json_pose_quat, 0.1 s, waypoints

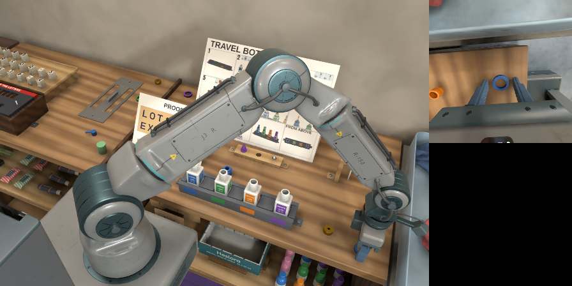R 356 -487 13, 0 0 -100, -100 -2 0, 50. Base. Camera -251 -364 832, 66 31 -68, 42 -91 0
{"arm": {"position": [0.356, -0.487, 0.013], "rotation": [0.000, 0.715, -0.699, 0.003], "gripper": 0.050}, "base": [0.000, 0.000, 0.000]}

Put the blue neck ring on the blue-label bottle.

{"arm": {"position": [0.355, -0.487, 0.014], "rotation": [0.000, 0.712, -0.703, 0.004], "gripper": 0.028}}
